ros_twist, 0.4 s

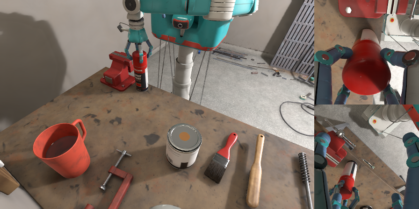R 269 -93 1209, 0 0 -100, 0 100 0, 126, tips 0 -73 123, 72 0 123, 0 72 123, -72 0 123. L 449 -33 1083, 0 0 -100, -67 -74 0, 59, tips 0 35 123, 36 0 123, 0 -37 123, -36 0 123. Camera 974 401 1448, -60 -39 -70, -54 84 0

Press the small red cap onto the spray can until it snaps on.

right_twist: {linear: {x: 0.000, y: 0.000, z: 0.000}, angular: {x: 0.00, y: 0.00, z: 0.00}}
right_gripper: {position: 0.126}
right_thumb: {thumb_x: 0.000, thumb_y: 0.000, thumb_z: 0.000}
right_index: {index_x: 0.000, index_y: 0.000, index_z: 0.000}
right_middle: {middle_x: 0.000, middle_y: 0.000, middle_z: 0.000}
right_ring: {ring_x: 0.000, ring_y: 0.000, ring_z: 0.000}
left_twist: {linear: {x: 0.000, y: 0.001, z: -0.004}, angular: {x: 0.00, y: 0.00, z: 0.00}}
left_gripper: {position: 0.074}
left_thumb: {thumb_x: 0.000, thumb_y: 0.057, thumb_z: 0.010}
left_index: {index_x: 0.074, index_y: 0.000, index_z: 0.016}
left_middle: {middle_x: 0.000, middle_y: -0.073, middle_z: 0.016}
left_ring: {ring_x: -0.072, ring_y: 0.000, ring_z: 0.016}
